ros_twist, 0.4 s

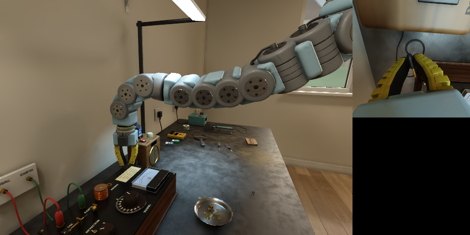R 695 283 63, 1 0 -100, -77 -64 -1, 10. Base. Camera 127 642 415, 64 -73 -24, -75 -66 1

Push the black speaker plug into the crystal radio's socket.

twist: {linear: {x: -0.023, y: 0.035, z: 0.144}, angular: {x: -0.06, y: -0.17, z: 0.44}}
gripper: {position: 0.009}
cmd_vel: {linear: {x: 0.000, y: 0.000}, angular: {z: 0.000}}
